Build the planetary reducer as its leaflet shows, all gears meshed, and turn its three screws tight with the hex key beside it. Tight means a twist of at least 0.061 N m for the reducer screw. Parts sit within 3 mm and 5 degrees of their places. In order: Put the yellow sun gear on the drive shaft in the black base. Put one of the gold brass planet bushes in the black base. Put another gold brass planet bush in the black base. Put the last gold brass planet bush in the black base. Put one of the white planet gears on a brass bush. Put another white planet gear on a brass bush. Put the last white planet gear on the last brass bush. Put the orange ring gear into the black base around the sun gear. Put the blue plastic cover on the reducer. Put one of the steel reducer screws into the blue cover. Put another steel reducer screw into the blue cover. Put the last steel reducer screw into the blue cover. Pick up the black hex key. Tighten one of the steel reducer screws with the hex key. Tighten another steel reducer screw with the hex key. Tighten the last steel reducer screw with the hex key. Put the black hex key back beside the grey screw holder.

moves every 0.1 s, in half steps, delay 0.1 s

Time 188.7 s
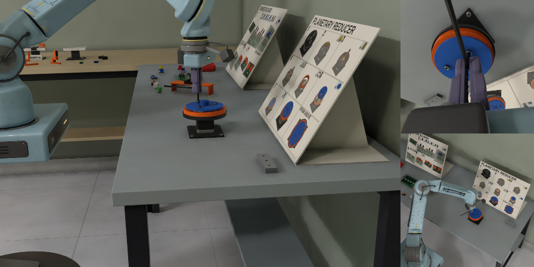C517 R497564543500600500549500587004e445486599

R500504500500526500500
hold
hold
R500496500498482499500
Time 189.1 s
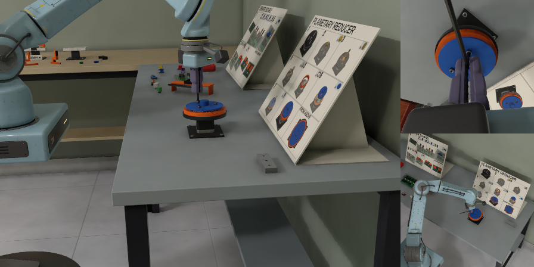C517 R497564543500600500558500581004e445487600

R501490498498460499500
R501490498500432500500
R501494498499404502500
R503496499500392500500e488458458
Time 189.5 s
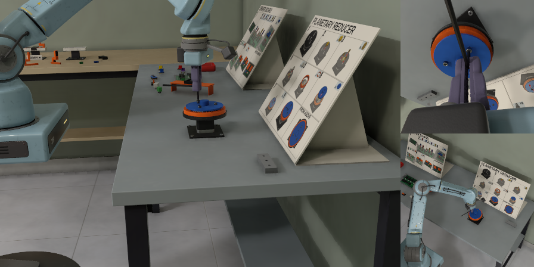C517 R497563543500600500501500600004e443480595

R503496499500390500500
R504498498500392500500
R503498499500392500500
R503498499500390500500
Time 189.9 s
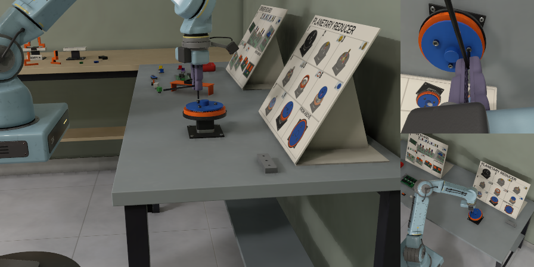C517 R497563543500600500435500576004e440472585

R502496501499390502500
R503496502499390502500
R503498502500390500500
R502498501500392500500
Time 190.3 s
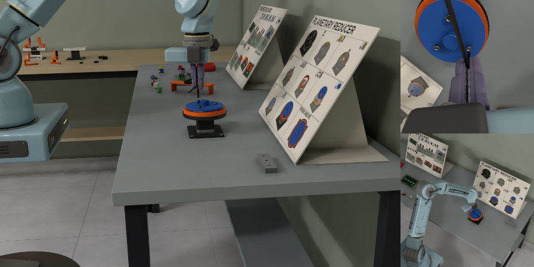C517 R498562543500600500400500501004e438466574

R501498503500392500500
R502498504500392500500
R501498503498390499500
R498498503498390499500
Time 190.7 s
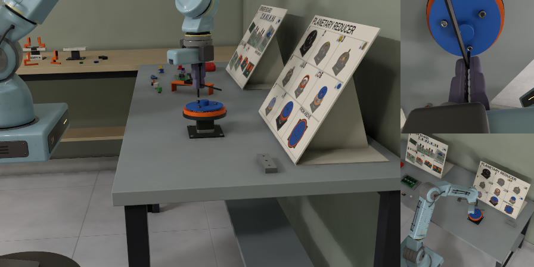C517 R498562544500600500432500426004e435462565

R498498503500392500500
R499498502500392500500
R497498501500392500500
R496498502500390500500
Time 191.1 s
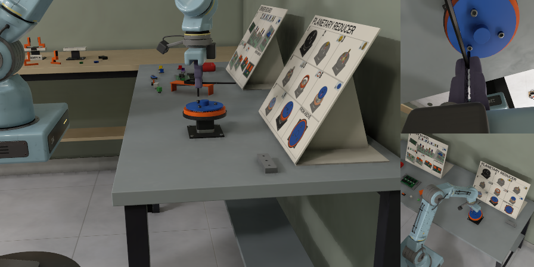C517 R498561544500600500509500400004e434461556

R497498501498392499500
R497498501498390499500
R497498501500390500500
R498498499500392500500e496500472
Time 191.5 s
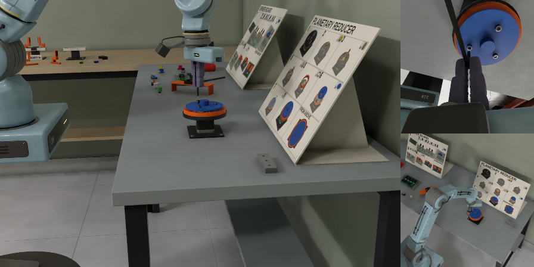C517 R497561545500600500580500439004e432460549

R498498499500390500500
R498500499500390500500
R498500496500390500500
R498500496500392500500
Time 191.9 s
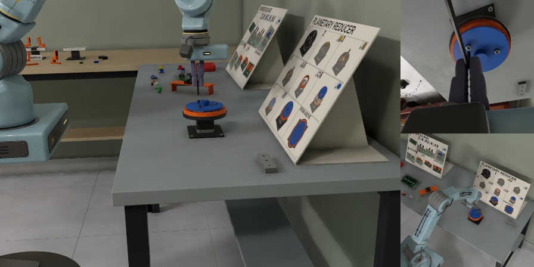C517 R497561544500600500598500519004e431460542

R499500497500392500500
R499500497500404500500
R501500498500420500500
R500502500500442500500
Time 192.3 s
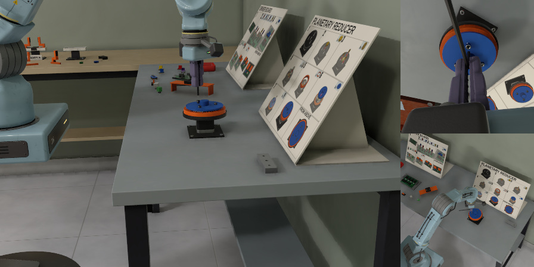C517 R497561544500600500560500580004e431461535

R500502500500462500500
R498500499500482500500
R500500500500494500500
hold
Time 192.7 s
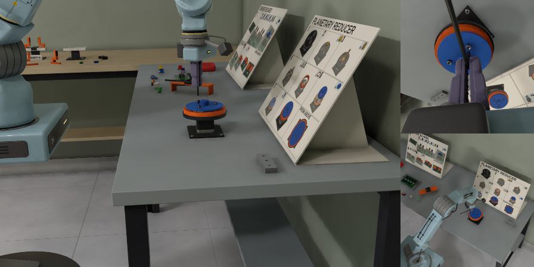C517 R497561543500600500545500589004e431461533

hold
R498508499
R498518499
R500520500
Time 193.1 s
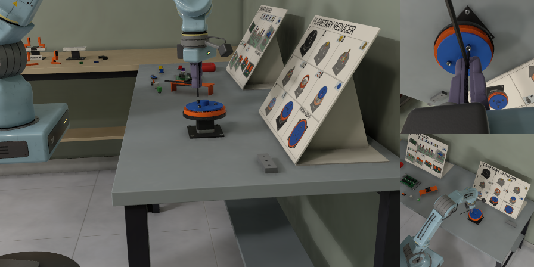C517 R496563543500600500545500589004e431462533

R500516500
hold
hold
hold
R499502502501548503500
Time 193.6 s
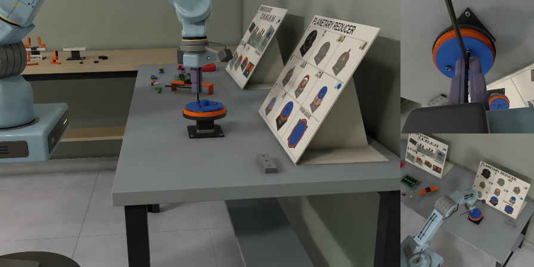C517 R496564543500600500545500589004e432463533

R501504503502596501500
R501502503500612500500
R501502503500614500500
R501502503500614500500
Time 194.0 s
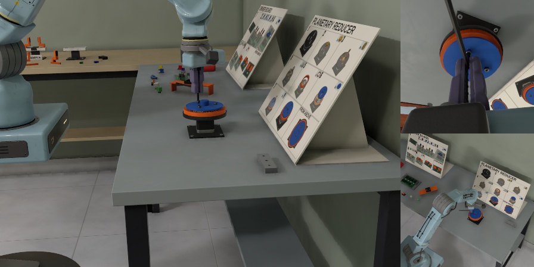C517 R497565544500600500595500531004e433462540

R502502501500612500500
R502502501500614500500e507498546
R502502501500616500500
R502502501499616502500
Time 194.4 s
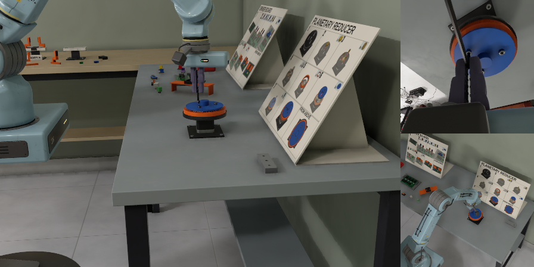C517 R497565544500600500586500448004e434461549

R501502498501612503500
R501502498500612500500
R501502498500612500500
R501502498501612503500
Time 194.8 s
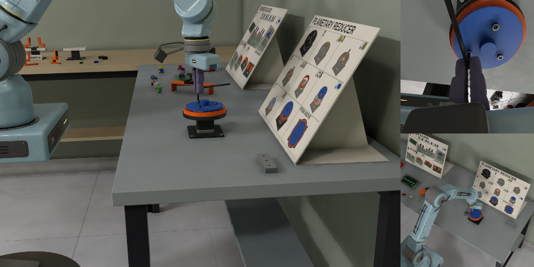C517 R497565544501600500527500404004e435462557

R501502498501612503500
R501502498500612500500
R501502498500614500500
R499502497502610501500
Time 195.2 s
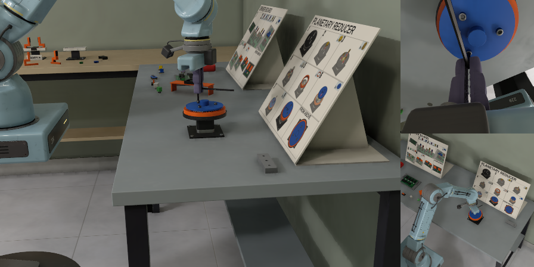C517 R498565544501600500445500416004e437463565

R499502497502612501500e511518547
R499502497502612501500
R499502497502612501500
R498502499500612500500
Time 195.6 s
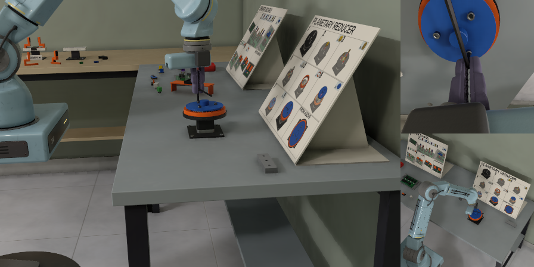C517 R498565543500600500401500487004e439467575

R498502499500612500500
R498502499500612500500
R498502499502612501500
R498502499500612500500
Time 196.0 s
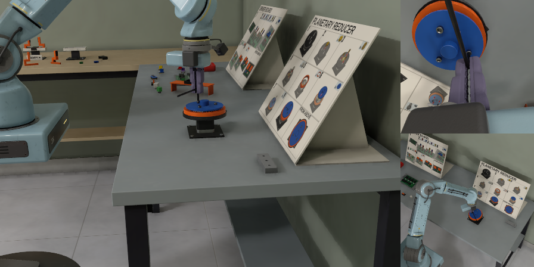C517 R497565543499600500433500574004e441473586

R498502499500612500500
R497502501500612500500
R499502502500612500500
R499502502498598499500e514550546
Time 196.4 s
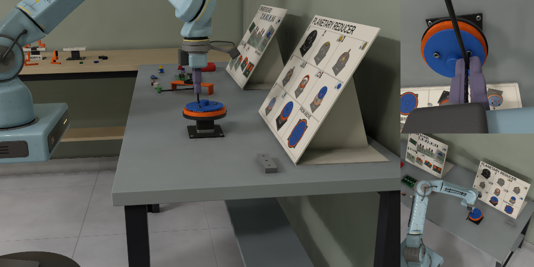C517 R497565543499600500502500600004e444482596

R499502502498580499500
R500504500500560500500
R500504500500540500500
R500502500500520500500
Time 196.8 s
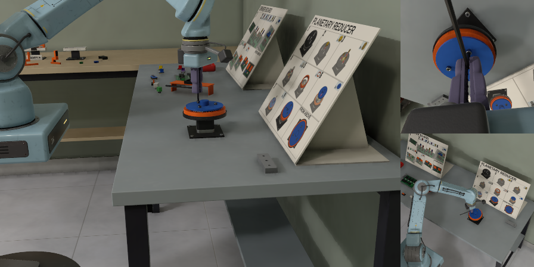C517 R497565544499600500556500583004e446489602

hold
hold
R501496498500482500500
R501490498500460500500
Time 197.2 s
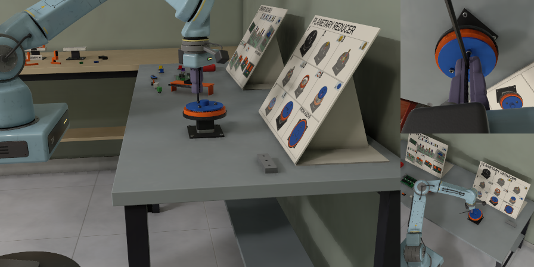C517 R497565544499600500557500582004e446489601

R501488498501430498500
R501494498500404500500
R501498498500394500500
R503498499500390500500
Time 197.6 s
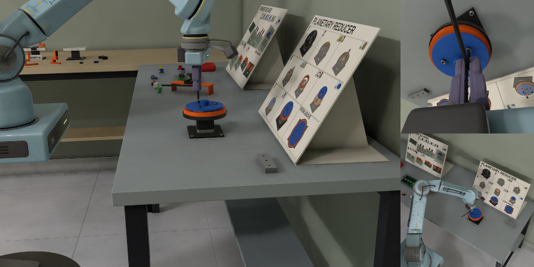C517 R497563543499600500502500600004e443479594

R503496499500390500500
R503496499500392500500
R503498499500390500500
R503498502500392500500
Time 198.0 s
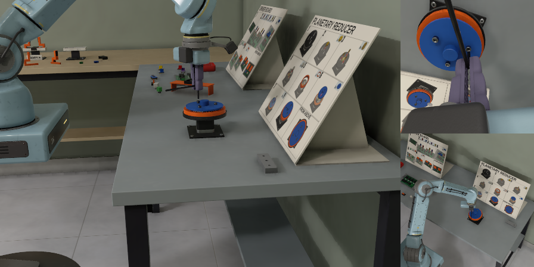C517 R497563543500600500427500568004e440470583

R503496502500392500500
R502496501500390500500
R502498501500390500500
R501498503498392499500
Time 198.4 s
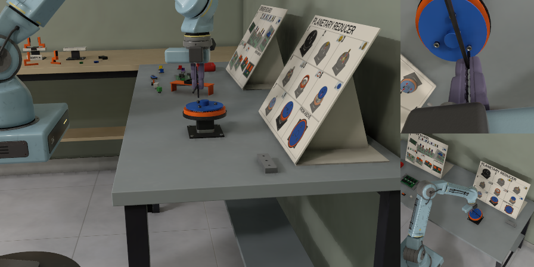C517 R498562543500600500400500490004e437465572

R500498504498394499500
R500498504500392500500e494488468
R501498503500392500500
R499498502498390499500
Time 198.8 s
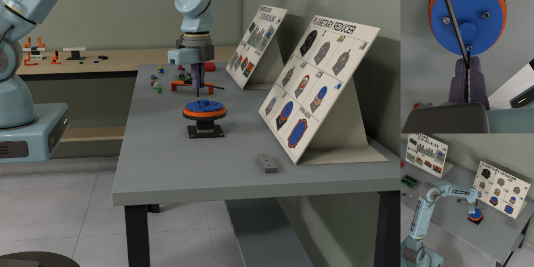C517 R498562544500600500440500420004e435462564

R497498501498392499500
R499496502500390500500
R497498501499390502500
R497498501500392500500
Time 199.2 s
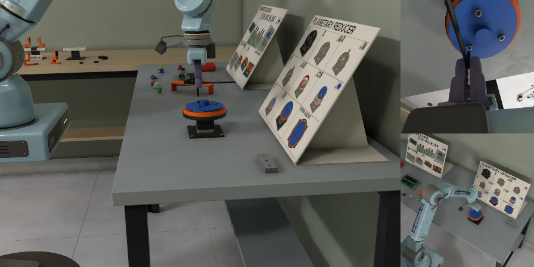C517 R498561544499600500530500404004e434460556

R497498501500392500500
R497496501500390500500
R497498501500392500500
R497498498500392500500
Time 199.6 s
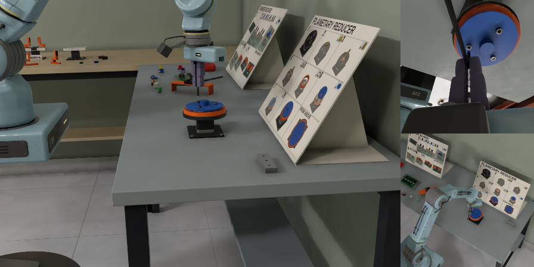C517 R497561545499600500586501448004e432460548

R498500496500392500500
R498500499500390500500
R499500497500390500500
R499500497500392500500
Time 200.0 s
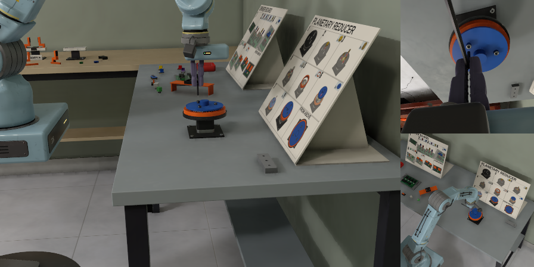C517 R497560544499600500596501529004e431460540

R499500497500406500500
R501500498500420500500e498504480
R501502498500442500500
R500502500502460501500
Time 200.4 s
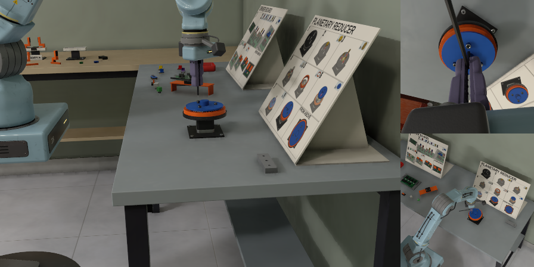C517 R497560544500600500557500582004e431461536

R500500500502480501500
R500500500500494500500
R500500500
hold
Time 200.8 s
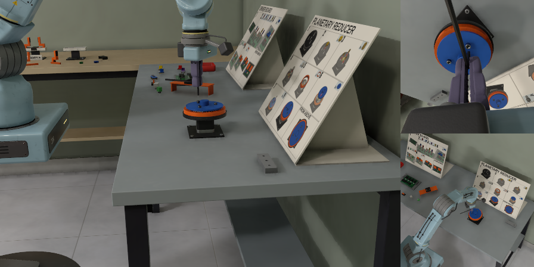C517 R497561544500600500545500589004e431461535

hold
R498510499
R498520499
R500520500
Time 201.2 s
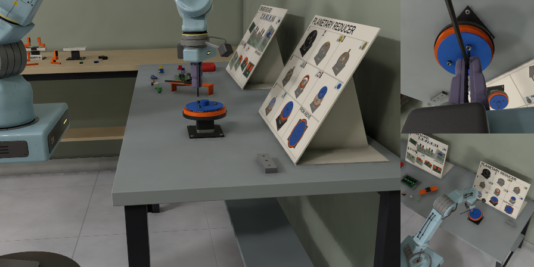C517 R496563543500600500545500589004e432462534

R500514500
R500508500
R500504500
hold
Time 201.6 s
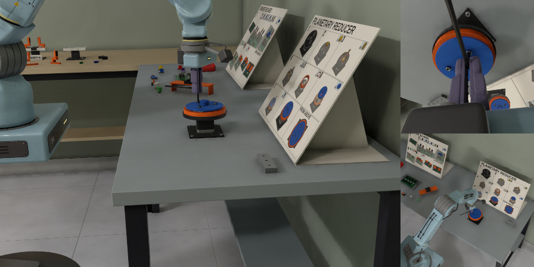C517 R496565543500600500545500589004e433463534

hold
R500502500500546500500
R499502502500594500500
R501502503500612500500
R501502503500614500500
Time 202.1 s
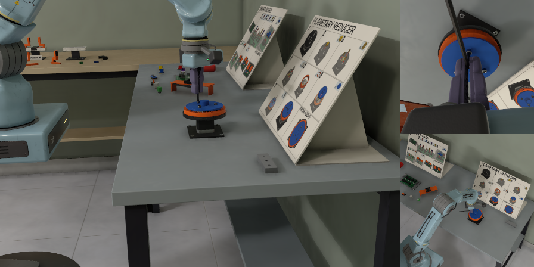C517 R496565544500600500586500552004e433462539

R502502501500614500500
R502502501500616500500
R500502500500614500500
R500502500500612500500
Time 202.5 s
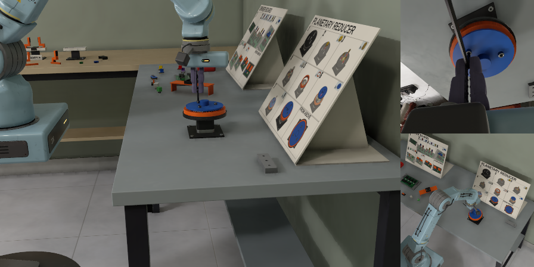C517 R497565544500600501591500459004e434461547

R500502500499614502500e507502546
R503502499499614502500
R503502499499612502500
R501502498500612500500
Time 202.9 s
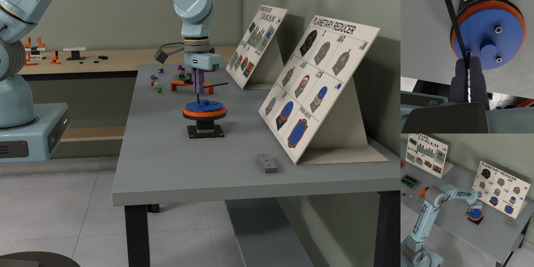C517 R497565544500600500537500407004e435462556

R501502498500610500500
R501502498502612501500
R501502498501614503500
R501502498501612503500e510514548
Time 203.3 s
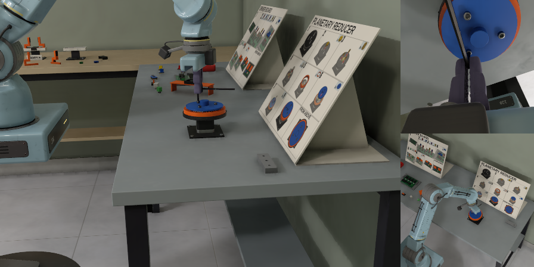C517 R498565544500600500454500411004e436463564

R499502497502610501500
R499502497500612500500
R499502497500612500500
R499502497502612501500
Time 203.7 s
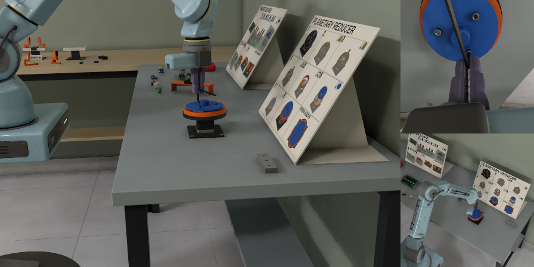C517 R498565543500600500401500488004e438467574

R499502497502610501500
R499502497500610500500
R498502499500612500500
R498502499500612500500e513538555
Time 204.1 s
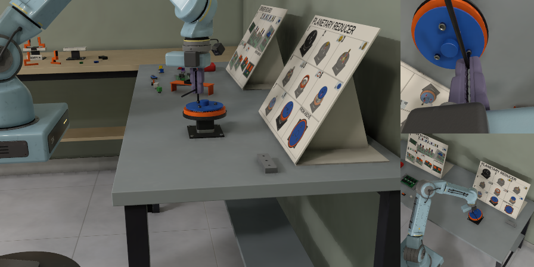C517 R497565543500600500419500559004e441472584

R498502499500610500500
R498502499500612500500
R497502501500614500500
R497502501500610500500
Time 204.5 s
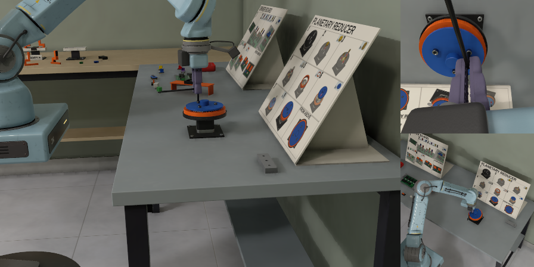C517 R497565543500600500501500600004e444481595

R497502501500596500500
R500502500500582500500
R500502500500560500500
R500502500500540500500
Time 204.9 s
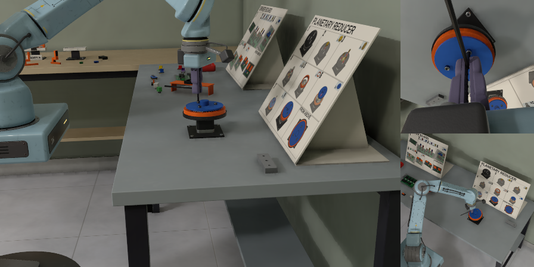C517 R497565543500600501551499586004e446489602

R500502500498520499500
hold
hold
R501496498500482500500
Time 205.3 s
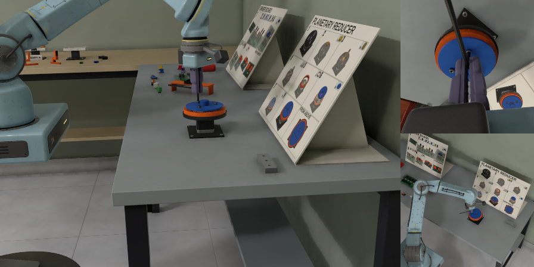C517 R497565543500600500558500581004e446491603

R501490498500460500500
R501488498500430500500
R501494498500404500500
R501496498499392502500
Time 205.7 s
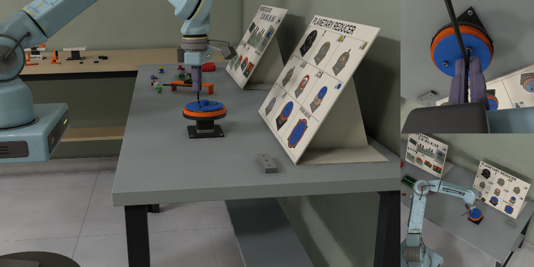C517 R497563543500600500512500599004e444483597

R503496499499392502500
R503498499500392500500
R503498499500390500500
R502496501500390500500
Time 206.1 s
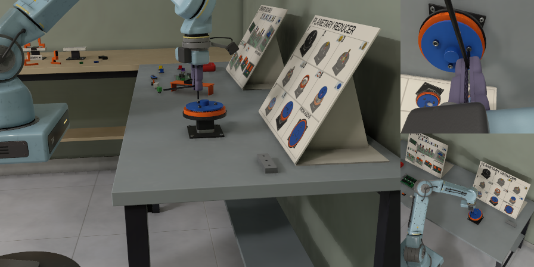C517 R497563543500600500434500575004e440473587

R503496502500392500500e490472459
R503498502500390500500
R503498502500390500500
R502496501500390500500
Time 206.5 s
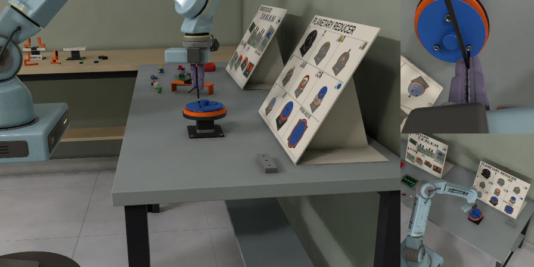C517 R498562543500600500400500501004e438467577

R501498503498392499500
R501498503498392499500
R499496502499392502500
R499498502499390502500
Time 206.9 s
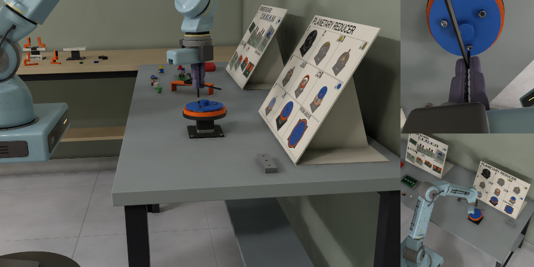C517 R498562544499600500432500427004e436463567

R498498503500392500500
R496498502500390500500
R497498501498392499500
R499498502498392499500
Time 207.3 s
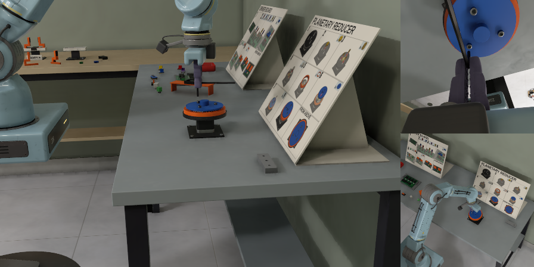C517 R497561544500600500508500400004e434461559

R499498502500390500500
R497498501500390500500
R497498498500392500500e493496470
R498498499500392500500
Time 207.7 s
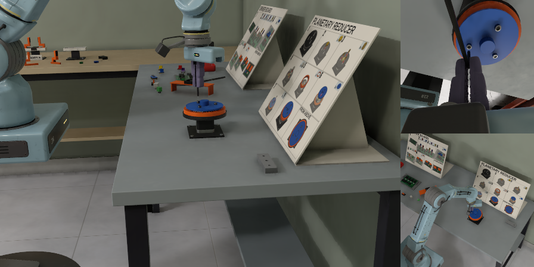C517 R497561544500600499580500440004e432460551

R498498499500390500500
R497498498500390500500
R497500498500390500500
R499502497500392500500
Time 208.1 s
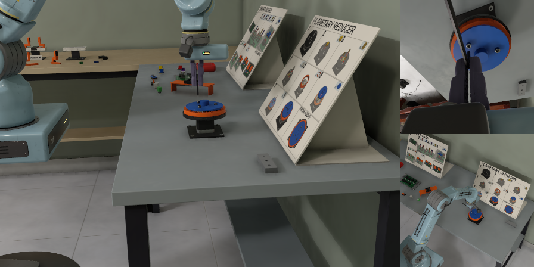C517 R497560544500600499598500519004e431460544

R499500497500394500500
R499500497500404500500
R501500498500420500500
R501500498499442502500
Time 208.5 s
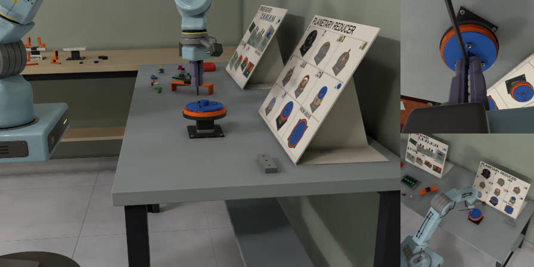C517 R497561543500600500556500583004e431461537

R501500498500462500500
R500500500502480501500
hold
hold
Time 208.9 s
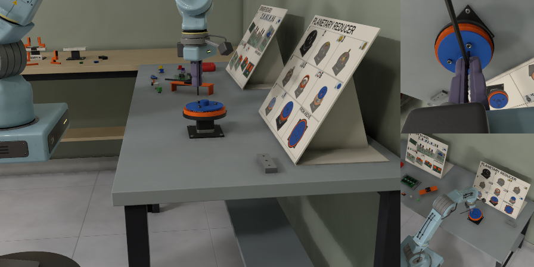C517 R497560543500600500545500589004e431461535

R500512500
R500522500
R500522500
R500514500
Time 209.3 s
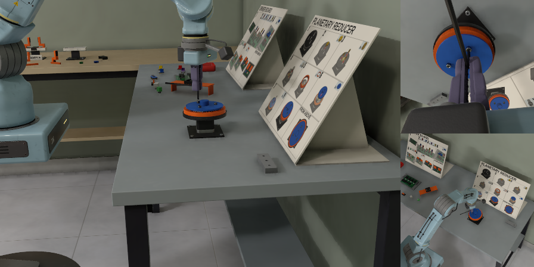C517 R497564543500600500545500589004e432463534

R500508500
hold
hold
R499502502500548500500
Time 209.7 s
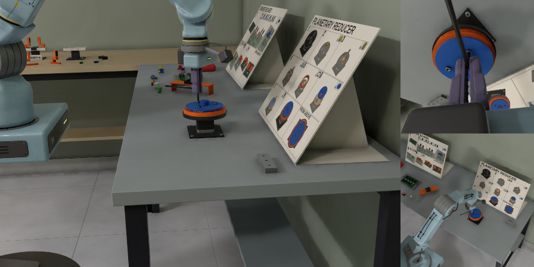C517 R497565543500600500545500589004e433463534

R499502502500598500500e502492539
R501502503500614500500
R501502503500612500500
R501502503500614500500
